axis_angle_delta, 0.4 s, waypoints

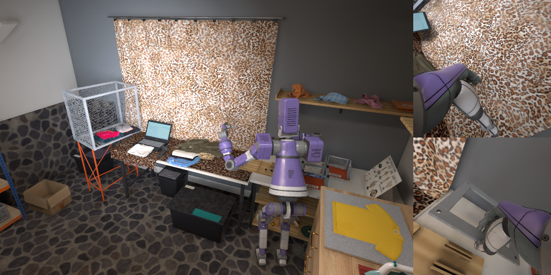R 522 -76 181, -2 1 -100, 92 -39 -2, 20, tips 15 29 124, 24 64 125, 6 64 125, -10 43 55. L 559 411 423, 67 -74 -2, -74 -67 0, 96, tips 15 12 123, 21 -106 124, 4 -106 125, -13 -107 122. Base. Camera -1641 557 1340, 90 4 -43, 4 -100 1

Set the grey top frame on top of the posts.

right position: -0.9 -14.5 1.0; rotation: -0.50 -0.72 -0.48 2.0; gripper: 0.5; thumb: 0.3 2.5 -0.9; index: -0.2 -1.4 -0.5; middle: 0.0 -1.1 -0.5; ring: 0.0 0.0 0.1
left position: 0.0 0.0 0.0; rotation: 0.52 0.82 0.23 0.2; middle: 0.0 0.0 0.0
base: 0.0 0.0 0.0
